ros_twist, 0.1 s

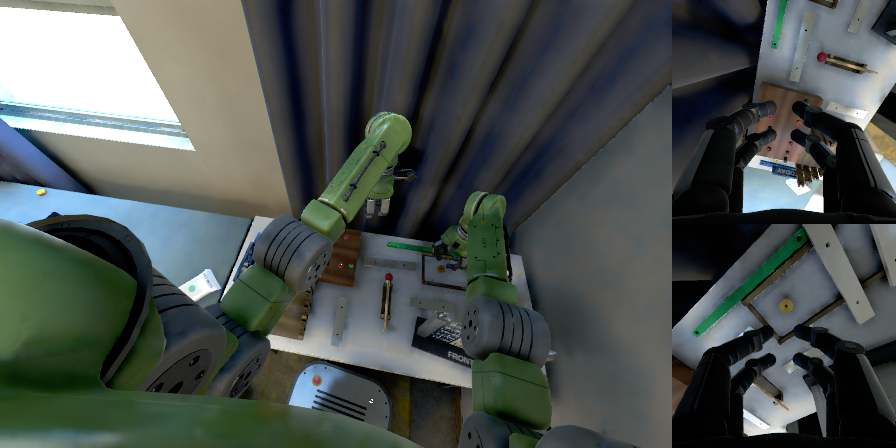R 561 -197 129, -1 0 -100, -48 -88 0, 20, tips 18 -18 147, 18 18 147, -18 18 146, -18 -18 146. L 562 60 284, 0 0 -100, -93 -36 0, 16, tips 19 16 147, 18 -16 147, -18 -16 147, -18 16 147. Base. Camera 101 21 896, 52 17 -84, 31 -95 0

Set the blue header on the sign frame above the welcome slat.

right_twist: {linear: {x: 0.031, y: -0.034, z: -0.080}, angular: {x: 0.02, y: 0.01, z: 1.41}}
right_gripper: {position: 0.020}
right_thumb: {thumb_x: 0.000, thumb_y: 0.000, thumb_z: 0.000}
right_index: {index_x: 0.000, index_y: 0.000, index_z: 0.000}
right_middle: {middle_x: 0.000, middle_y: 0.000, middle_z: 0.000}
right_ring: {ring_x: 0.000, ring_y: 0.000, ring_z: 0.000}
left_twist: {linear: {x: 0.000, y: 0.000, z: 0.000}, angular: {x: 0.00, y: 0.00, z: 0.00}}
left_gripper: {position: 0.016}
left_thumb: {thumb_x: 0.000, thumb_y: 0.000, thumb_z: 0.000}
left_index: {index_x: 0.000, index_y: 0.000, index_z: 0.000}
left_middle: {middle_x: 0.000, middle_y: 0.000, middle_z: 0.000}
left_ring: {ring_x: 0.000, ring_y: 0.000, ring_z: 0.000}
cmd_vel: {linear: {x: 0.000, y: 0.000}, angular: {z: 0.00}}
